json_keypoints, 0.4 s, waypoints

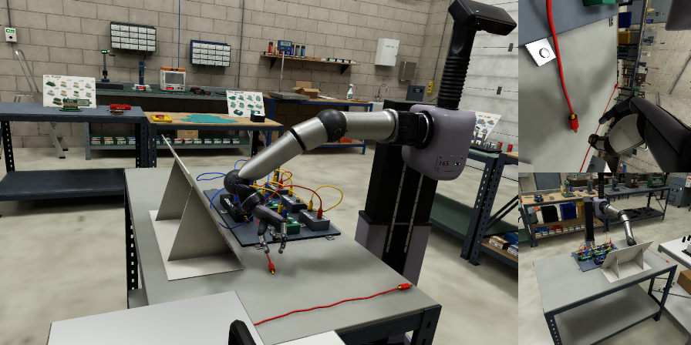R 304 -566 58, 67 0 -75, 0 100 0, 12, tips 12 22 104, 13 56 105, 5 37 62, -8 34 55. Base. Camera 1104 -745 503, -95 15 -29, 13 99 8
{"arm": {"points": [223.6, -566.4, 147.8, 303.6, -582.3, 58.4, 303.7, -550.4, 58.5], "thumb": [12.4, 21.9, 103.9], "index": [12.9, 56.4, 105.2], "middle": [5.0, 36.5, 62.1], "ring": [-8.1, 33.7, 55.5]}, "base": [0.0, 0.0, 0.000]}

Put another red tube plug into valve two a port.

{"arm": {"points": [221.9, -566.5, 100.3, 301.6, -583.5, 10.8, 302.1, -551.5, 10.9], "index": [12.8, 56.1, 105.1], "middle": [5.0, 36.7, 62.3], "ring": [-8.1, 34.1, 56.0]}, "base": [-0.1, 0.0, 0.000]}
